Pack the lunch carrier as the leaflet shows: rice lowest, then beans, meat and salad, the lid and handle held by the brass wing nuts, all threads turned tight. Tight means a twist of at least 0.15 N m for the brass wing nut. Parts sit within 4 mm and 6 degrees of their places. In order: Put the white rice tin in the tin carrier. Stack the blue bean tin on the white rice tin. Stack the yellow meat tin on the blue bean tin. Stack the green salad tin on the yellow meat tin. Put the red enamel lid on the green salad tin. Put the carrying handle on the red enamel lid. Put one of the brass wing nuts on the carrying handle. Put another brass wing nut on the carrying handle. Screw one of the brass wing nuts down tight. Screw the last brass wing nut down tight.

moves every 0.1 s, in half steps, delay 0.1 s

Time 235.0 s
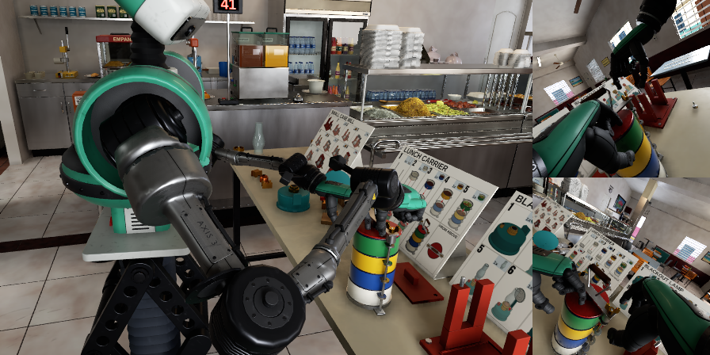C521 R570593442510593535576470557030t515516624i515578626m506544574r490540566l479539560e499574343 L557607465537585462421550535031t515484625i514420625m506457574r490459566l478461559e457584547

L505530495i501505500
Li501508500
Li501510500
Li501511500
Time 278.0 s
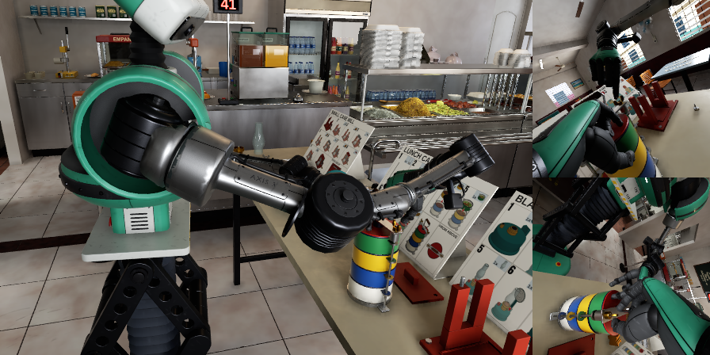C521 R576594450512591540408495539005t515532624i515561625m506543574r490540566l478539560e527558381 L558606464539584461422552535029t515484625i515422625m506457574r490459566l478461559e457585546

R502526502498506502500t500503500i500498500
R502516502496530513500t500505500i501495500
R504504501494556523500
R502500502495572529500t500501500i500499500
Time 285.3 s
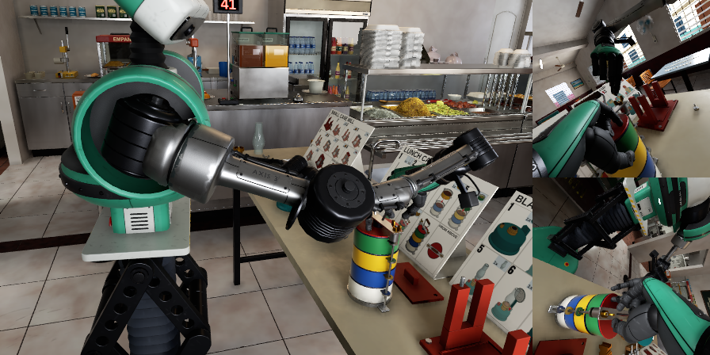C521 R576591450509588547401501517005t515532624i516562625m506543574r490540566l479539560e528556385 L558607464539584461422552535029t515484625i515422625m506457574r490459566l478461559e457585546

hold
hold
R502508500499512504500
R502518502497522507500
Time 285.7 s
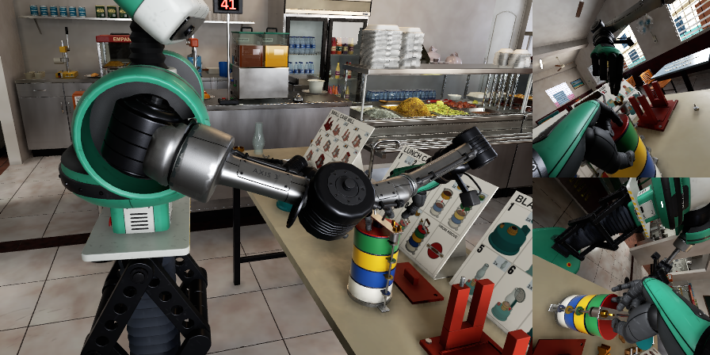C521 R576591450510588547401502516005t515532624i516562625m506543574r490540566l479539560e528556385 L558607464539584461422552535029t515484625i515422625m506457574r490459566l478461559e457585546

R500524502498524509500
R500524502497518507500
R502524502
R502522502498508502500t501502500i500497500
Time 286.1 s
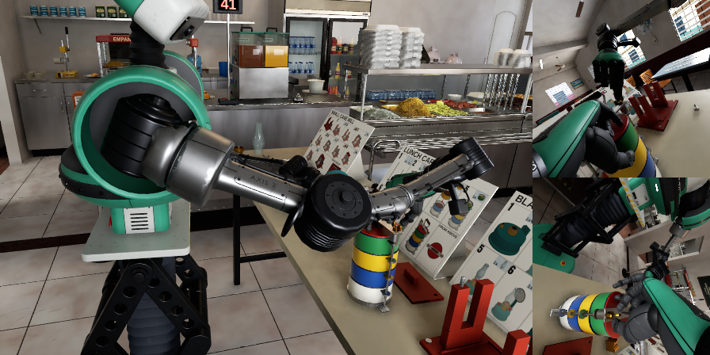C521 R576596450512589543405498530005t515532624i516562625m506543574r490540566l479539560e526559383 L558607464539584461422552535029t515484625i515422625m506457574r490459566l478461559e457585546

R502514502494530511500t500504500i500495500e494510481
R502504502490556522500t500504500i500495500
R503500504492572530500t500499500
R503500504495576529500t502503499i501496498
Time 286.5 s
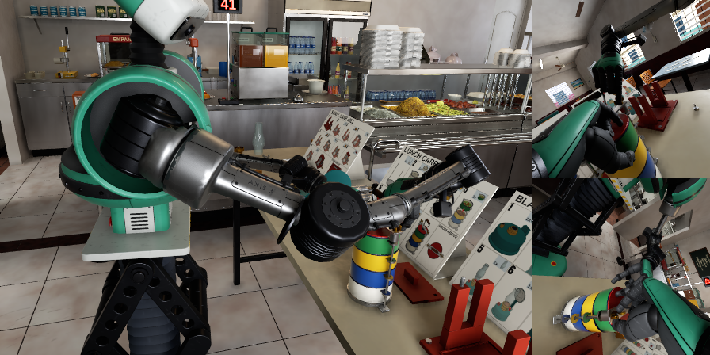C521 R576598450513593535417491554002t514534625i516559626m506543574r490540566l479539560e525562380 L558607464539584461422552535029t515484625i515422625m506457574r490459566l478461559e457585546

R504502501500576531500t503509497i501492497m500500497r500500497l500500498
R504502499502578530500t503512497i501491497l501500497
R504500501500580531500t504511497i501491497m501500497r500500497
R505500503497578527500t504508498m501500497r500500497l501501497e473516452
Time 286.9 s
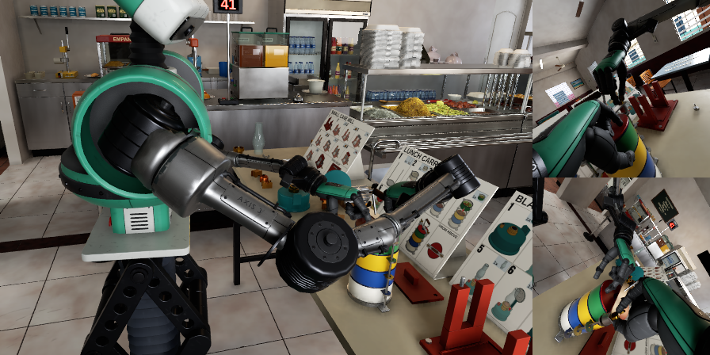C521 R576598450510596528460478589000t513536624i516557625m506543571r490540563l479539557e520568370 L558607464539584461422552535030t515484625i515422625m506457574r490459566l478461559e457585546

R505502503498550519500t504506498i501495498r500500497 Li501513499
R502502502500520508500t502506499m500500497l500500498
R504502501500504502500m500500497r500501498l500500498
Rt502507498i500495499r499501498
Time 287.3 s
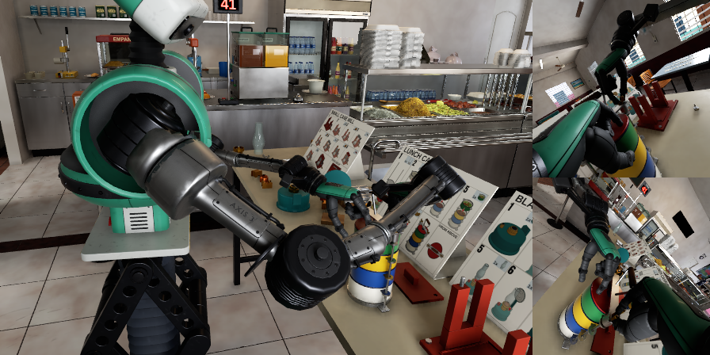C521 R576598450506597524491477597000t513535624i517555624m507543568r491540560l479539555e516571364 L558606464539584461422552535029t515484625i515422626m506457574r490459566l478461559e457585546

R504502501500506502500t503509497m500500497r499501498l500501498 Li501513498
R504502501499538515500i501494498m500501498r500501498
R506502501499574527500m500501498r500501498
R506502501497594525500l500501499
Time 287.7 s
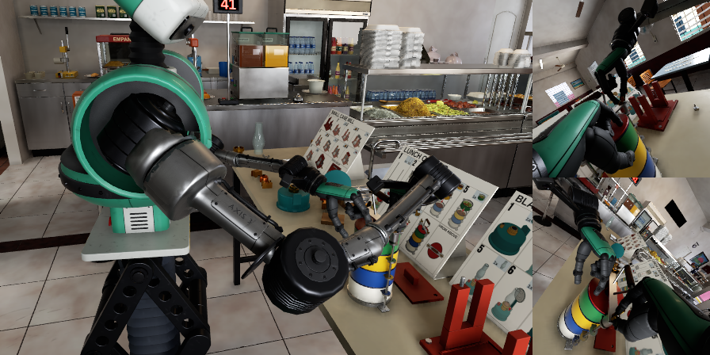C521 R576598450504597522509478597000t513536624i517555625m507544565r490542558l479540553e515571363 L558607464539584461422552535029t515484625i515422625m506457574r490459566l478461559e457585546

R504502501494592520500m500501499r500501498l500501499
R504502501496562511500m500501499
Rt503505499i500498500
Rt503503499i499501500m500499501r500500501l500500501
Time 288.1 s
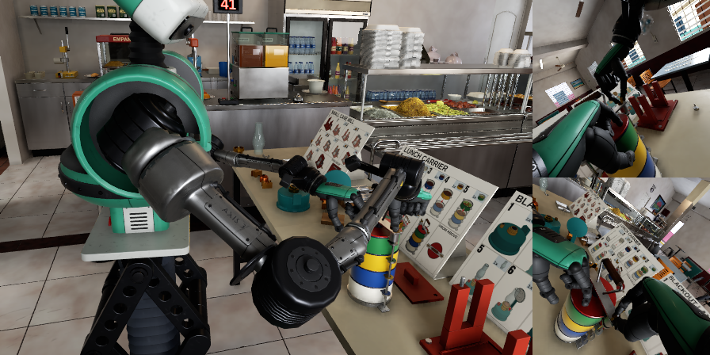C521 R576598451503598518558484580000t513536624i517554624m507545563r490543556l478541551e512572357 L558607464539584461422552535030t515484625i515422625m506457574r490459566l478461559e457585546

Rt503504499i499500500m500499502r500500502
R506502501498506502500t504506498i500499499
R506502501496538509500t504507498i500498499
R506502501494572520500t504508498i500497499m500500499r499500499l500500499 Li501514498
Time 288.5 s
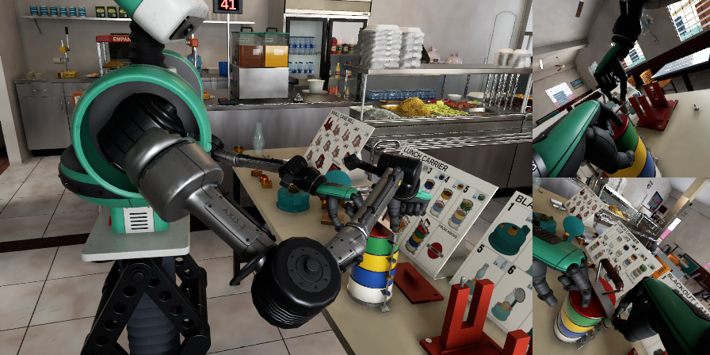C521 R576598451503599517562485577000t513536624i517554624m507544565r490542558l478541552e512572357 L558607464539584461422552535029t515484625i515422625m506457574r490459566l478461559e457585546

R506502501495592525500t503508498i501495498m500501498
R508502498499592525500r500501498
R508504498501560514500r500501499
R506504497501524506500i500494498
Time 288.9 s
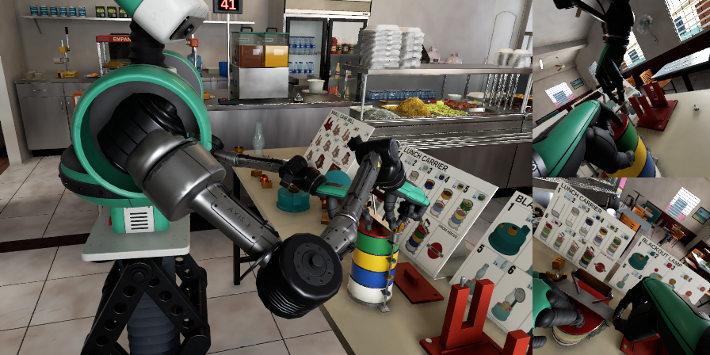C521 R576597451497599514596499529000t513536624i518554624m507545563r490543556l478541551e514574364 L558607464539584461422552535029t515484625i515422625m506457574r490459566l478461559e457585546

Rt503507498i499496499
Rt503508498i500495499
R504504497500506502500i500495498
R503504495509538506500
